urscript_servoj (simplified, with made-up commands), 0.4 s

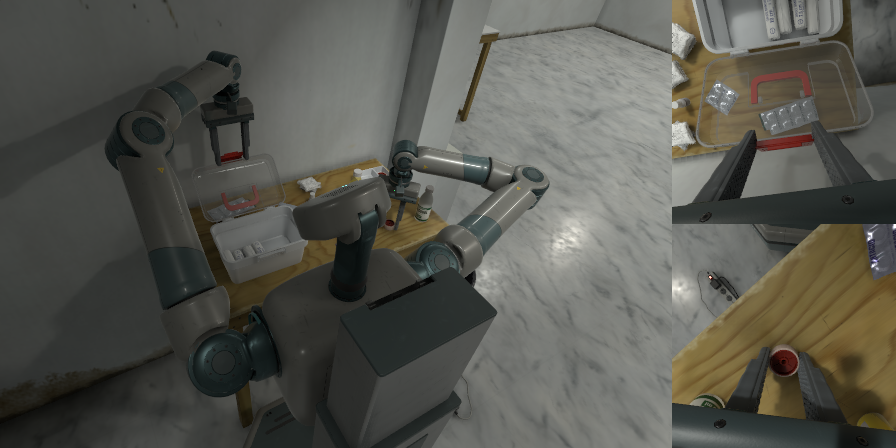R joints 116 80 -108 132 -82 93 -81, 407 -417 20, 0 0 -100, 74 67 0, 37. L joints 125 5 -113 63 129 -91 50, 665 -1 223, 0 0 -100, 2 100 0, 70. Torso joints 457. Base. Camera -324 303 903, 61 -43 -67, -51 -86 9
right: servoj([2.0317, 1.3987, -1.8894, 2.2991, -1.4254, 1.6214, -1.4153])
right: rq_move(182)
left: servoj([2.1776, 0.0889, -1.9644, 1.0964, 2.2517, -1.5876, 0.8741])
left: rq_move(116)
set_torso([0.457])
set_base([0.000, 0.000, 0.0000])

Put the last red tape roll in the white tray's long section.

right: servoj([2.1367, 1.3544, -1.8643, 2.1358, -1.3319, 1.7246, -1.3619])
right: rq_move(194)
left: servoj([2.1777, 0.0883, -1.9643, 1.0948, 2.2522, -1.5884, 0.8744])
left: rq_move(117)
set_base([0.000, 0.000, -0.0001])
